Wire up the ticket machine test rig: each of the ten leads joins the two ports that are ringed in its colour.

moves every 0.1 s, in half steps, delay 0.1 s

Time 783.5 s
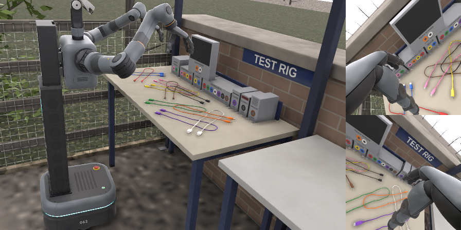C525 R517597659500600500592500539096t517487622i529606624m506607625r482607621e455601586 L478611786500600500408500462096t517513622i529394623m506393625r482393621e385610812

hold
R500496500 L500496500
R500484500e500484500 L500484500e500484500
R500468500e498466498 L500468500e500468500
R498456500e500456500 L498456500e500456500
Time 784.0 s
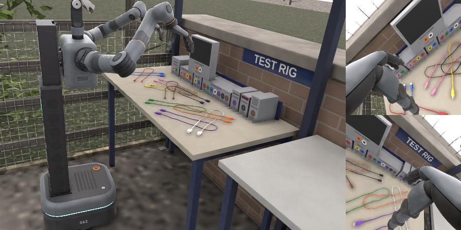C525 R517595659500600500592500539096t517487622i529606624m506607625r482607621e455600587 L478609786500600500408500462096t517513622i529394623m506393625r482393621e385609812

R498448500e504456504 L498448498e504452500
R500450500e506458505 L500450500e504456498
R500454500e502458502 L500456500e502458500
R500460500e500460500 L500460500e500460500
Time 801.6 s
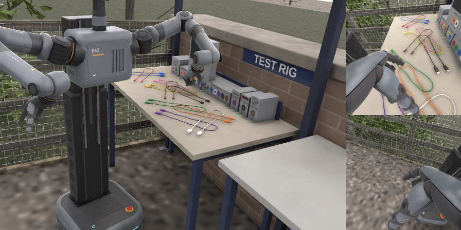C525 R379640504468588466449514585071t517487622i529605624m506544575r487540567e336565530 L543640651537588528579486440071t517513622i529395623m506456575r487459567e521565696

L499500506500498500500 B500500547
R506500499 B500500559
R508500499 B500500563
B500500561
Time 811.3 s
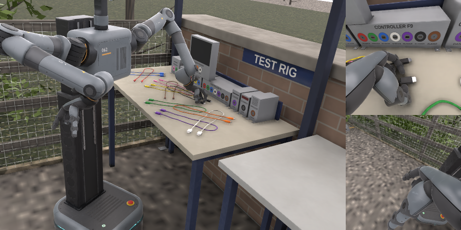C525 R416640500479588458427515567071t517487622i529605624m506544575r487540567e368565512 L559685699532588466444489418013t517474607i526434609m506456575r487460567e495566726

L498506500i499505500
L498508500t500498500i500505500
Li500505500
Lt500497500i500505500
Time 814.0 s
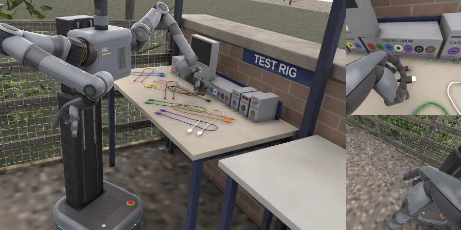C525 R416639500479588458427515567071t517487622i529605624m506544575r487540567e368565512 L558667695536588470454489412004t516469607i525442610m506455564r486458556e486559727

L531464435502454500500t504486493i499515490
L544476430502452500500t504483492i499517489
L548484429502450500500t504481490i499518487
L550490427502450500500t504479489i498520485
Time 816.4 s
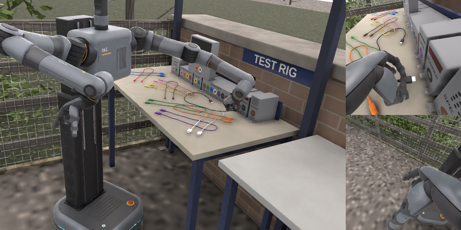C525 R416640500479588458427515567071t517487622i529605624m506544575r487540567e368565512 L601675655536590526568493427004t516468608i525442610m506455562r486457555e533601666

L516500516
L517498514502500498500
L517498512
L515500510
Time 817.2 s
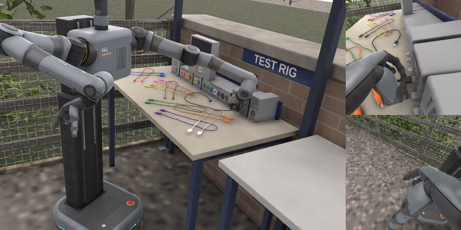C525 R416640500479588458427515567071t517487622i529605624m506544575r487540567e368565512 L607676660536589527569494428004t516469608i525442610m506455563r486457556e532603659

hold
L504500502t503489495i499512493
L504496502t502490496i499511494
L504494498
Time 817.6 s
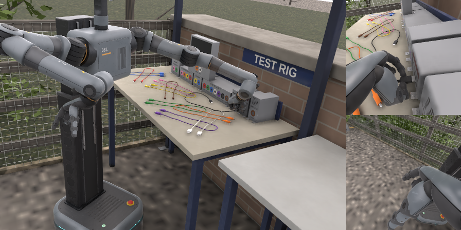C525 R416640500479588458427515567071t517487622i529605624m506544575r487540567e368565512 L608676660536589527569494427004t516469608i525442610m506455563r486457556e532603657

L502492496t503488495i499513492
L502492496t504486494i499514491
L502496500496500498500t504484493i499516490
L502498502492500497500t504482491i499518488
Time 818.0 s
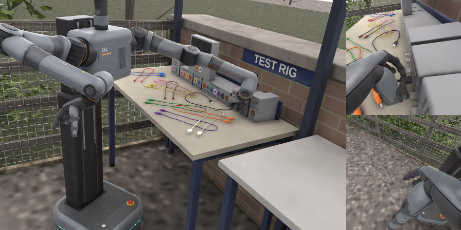C525 R416640500479588458427515567071t517487622i529605624m506544575r487540567e368565512 L608674660537589526569493428003t516468608i525442610m506455563r486457556e532602658

L501502506492500497500t504481490i498520486
L502506504494500497500t505480490
L504508502502500500500
L504508502510500505500
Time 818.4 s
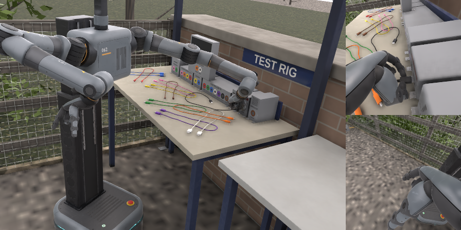C525 R416639500479588458427515567071t517487622i529605624m506544575r487540567e368565512 L609675660538589524569490428003t515468607i525442610m506455563r486457556e532602661

L504504500511500505500
hold
L506500503496500500500
L503498506490500497500
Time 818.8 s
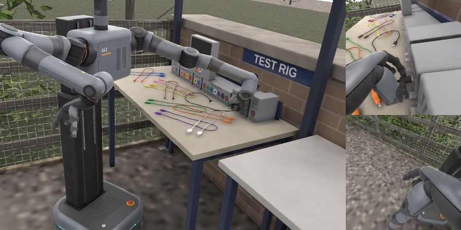C525 R416640500479588458427515567071t517487622i529605624m506544575r487540567e368565512 L609675660536589528569495428003t515468607i525442610m506455563r486457556e531604652

L501498506492500495500
hold
hold
hold
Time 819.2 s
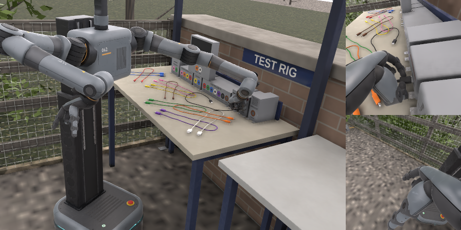C525 R416639500479588458427515567071t517487622i529605624m506544575r487540567e368565512 L609675661538589524569490428003t514468608i525442610m506455563r486457556e532602660

hold
L502500502494500495500t506477487i498523483
L504498502491500491500t507475485i498525481
L506498503491500491500i498525480
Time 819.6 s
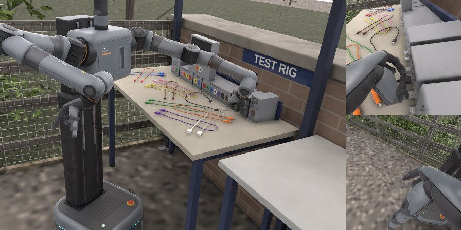C525 R416640500479588458427515567071t517487622i529605624m506544575r487540567e368565512 L609675661540589522568487428003t514467608i525442610m506455563r486457556e533602662

L506500501497500494500t508474485i498526480
L506500501506502499500
L508500501514502504500
L508502503517500506500
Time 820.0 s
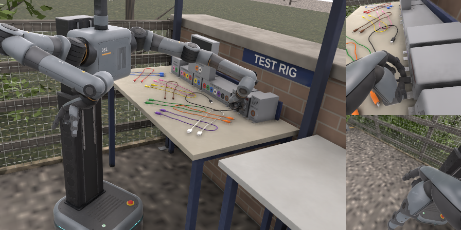C525 R416640500479588458427515567071t517487622i529605624m506544575r487540567e368565512 L610674661542587524568487428002t512466607i525442611m506455563r486457556e533601663

L506502505515500508500t510474484i498527478
L506502505508500503500
L508504503496500498500
L510502503489500495500
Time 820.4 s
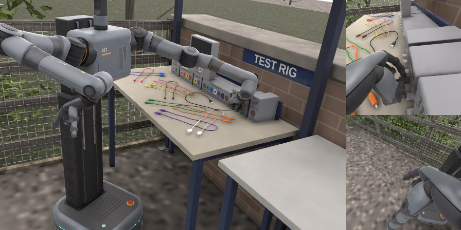C525 R416640500479588458427515567071t517487622i529605624m506544575r487540567e368565512 L610675661540587529568493427001t512466607i525442611m506455563r486457556e531603655

L510500503487500493500
L512502503494502495500
L511502505502502500500
L511502505504500502500
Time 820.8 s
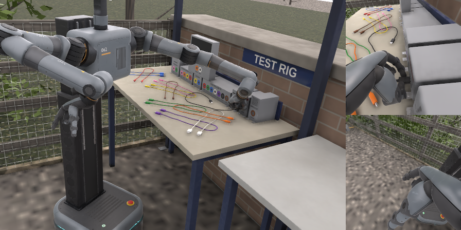C525 R415640500480588458427515567071t517487622i529605624m506544575r487540567e368565512 L610674661543587525568488428001t512466608i525442611m506455563r486457556e532602660

hold
hold
hold
hold
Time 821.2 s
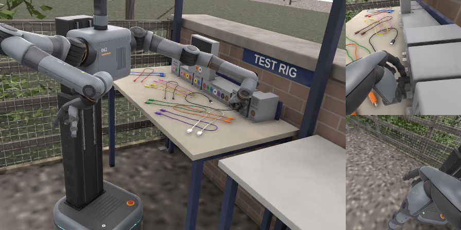C525 R416640500479588458427515567071t517487622i529605624m506544575r487540567e368565512 L611674661542587526568489428001t512466607i525442611m506455563r486457556e532603657

L504502502
L500502500
L498502500
L494502497i498527479
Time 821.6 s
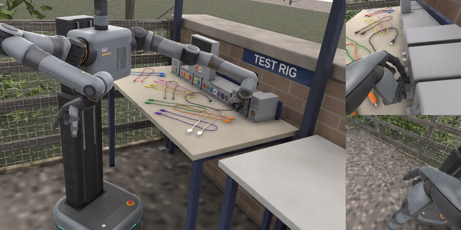C525 R416640500479588458427515567071t517487622i529605624m506544575r487540567e368565512 L611674661542587526568489428001t512466607i525442611m506455563r486457556e532602660

Lt508481489i498521484m500501503r500501502
Lt506494497i500506494m500502507r500503506
Lt505504499i501495497m500500506r500501507
Lt505505500i501493498m500501508r500501508
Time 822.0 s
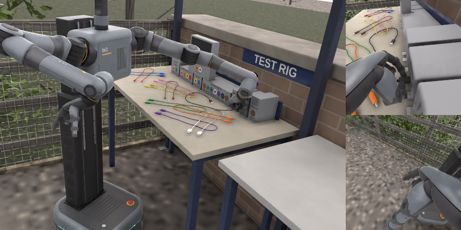C525 R416640500479588458427515567071t517487622i529605624m506544575r487540567e368565512 L610675661542587526568489428003t515468607i525441609m506456569r487459562e532602660

Lt504506500i501493499m500500506
hold
Lt500501500i500499500
Lt499499500i500501500
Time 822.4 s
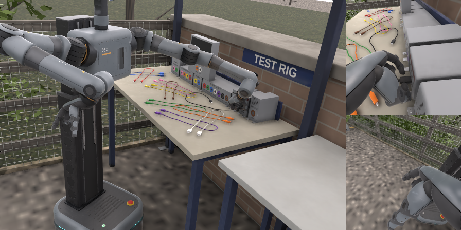C525 R416640500479588458427515567071t517487622i529605624m506544575r487540567e368565512 L610675661542587526568489428010t518472607i526435608m506456575r487459567e532602661

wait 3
L498498500
L494484499500502500500
L486468498500506500500t499504500i500496500
L475460507500514500500
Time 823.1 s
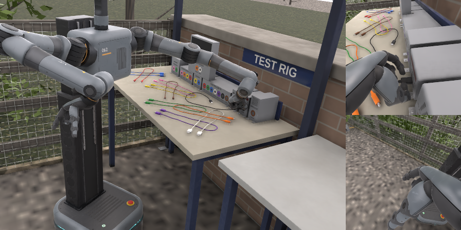C525 R416640500479588458427515567071t517487622i529605624m506544575r487540567e368565512 L609671660543587525566489426011t518473607i526435608m506456575r487459567e533599667

L464460518498524500500t500504500
L454464533498534502500
L445468546500542502500
L439476558500548502500
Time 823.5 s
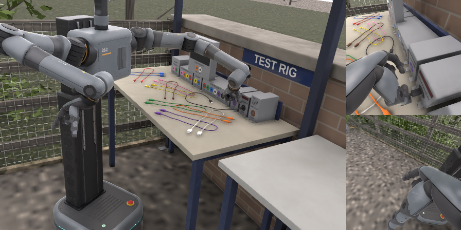C525 R416640500479588458427515567071t517487622i529605624m506544575r487540567e368565512 L601664665547587516550488414016t517476607i526432608m506456575r487459567e531591685

L437484565500550502500
L436490567500550502500
L438494568500548502500
L442498570500548502500
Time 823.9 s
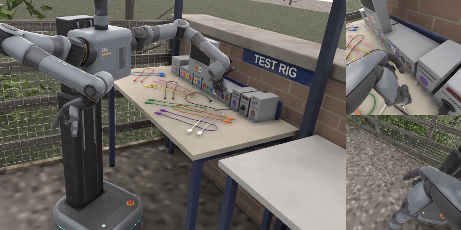C525 R416640500479588458427515567071t517487622i529605624m506544575r487540567e368565512 L587661679549587497515488402016t517476607i526431608m506456575r487459567e518578710

L444504574502550504500
L448510575502550502500
L452516573500550502500
L456522574500550502500
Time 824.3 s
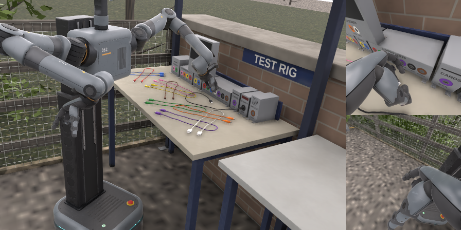C525 R416640500479588458427515567071t517487622i529605624m506544575r487540567e368565512 L575662695544588480477489403016t517476607i526431608m506456575r487459567e498566724

L464532571500548502500
L475542562500544502500
L493550547500536500500
L504550533500524500500
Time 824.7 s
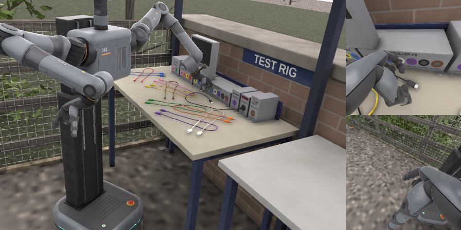C525 R416640500479588458427515567071t517487622i529605624m506544575r487540567e368565512 L568672710532588466443489418016t517476607i526431608m506456575r487459567e487559727

L510542517
L509528507
L506512503
hold
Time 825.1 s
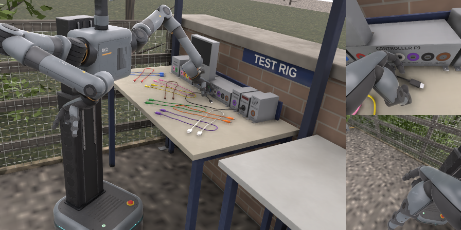C525 R416640500479588458427515567071t517487622i529605624m506544575r487540567e368565512 L570678712530588464440489421016t517476607i526431608m506456575r487459567e491563727

L500498500500500500500
hold
hold
L500500498
L503502494500504500500
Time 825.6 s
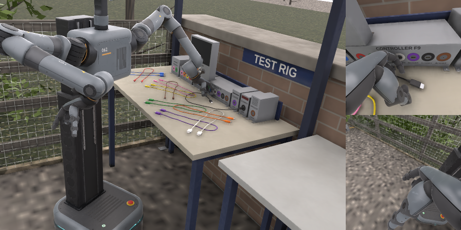C525 R416640500479588458427515567071t517487622i529605624m506544575r487540567e368565512 L570678712530588464440489421016t517476607i526431608m506456575r487459567e491563727

L507502493500508500500
L509504493500510500500
L509504495500512500500
L509504495502514500500
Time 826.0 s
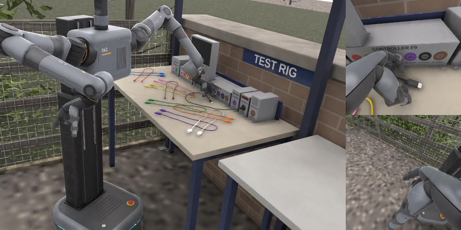C525 R416640500479588458427515567071t517487622i529605624m506544575r487540567e368565512 L571679711528588463436489424016t517476607i526431608m506456575r487459567e492563727

L508504497502516500500
L510504497500516500500
L500498502500496500500i500499501
L500498504500492500500i500498501
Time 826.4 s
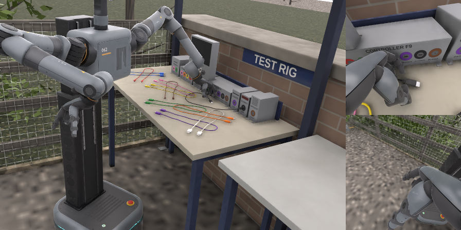C525 R416640500479588458427515567071t517487622i529605624m506544575r487540567e368565512 L572679710524589461428489431015t517476607i526433608m506456575r487459567e493564727

L500500502i500498501
hold
Li500498500
hold
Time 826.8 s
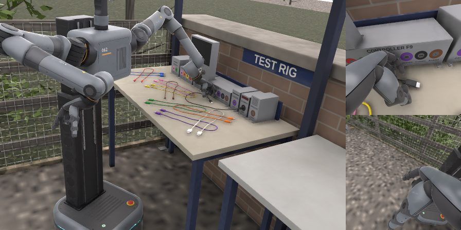C525 R416640500479588458427515567071t517487622i529605624m506544575r487540567e368565512 L572679710526589461430489429016t517476607i526432609m506456575r487459567e493564727

L502500500500504500500
L506502497500510502500i500498500
L511504493500514502500
L513504491500514500500
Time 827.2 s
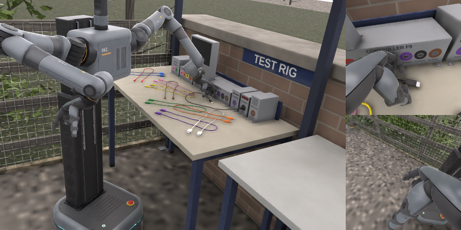C525 R416640500479588458427515567071t517487622i529605624m506544575r487540567e368565512 L572679710523589461427489432016t517476607i526432609m506456575r487459567e493564726

L502500504500494500500
hold
Li500496500
hold
